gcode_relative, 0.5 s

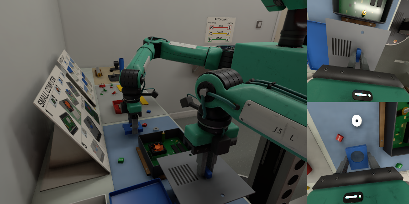R 588 -178 32, 0 1 -100, 0 100 1, 57. L 496 184 107, 0 0 -100, -100 1 0, 13. Base. Camera 735 456 430, -32 -86 -40, -94 34 1

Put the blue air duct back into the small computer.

T1 G91 G1 X-14.3 Y55.9 Z59.2 A0.0 B0.0 C0.0 S52.0
T2 G91 G1 X-0.2 Y0.1 Z0.1 A0.0 B0.0 C0.0 S0.0
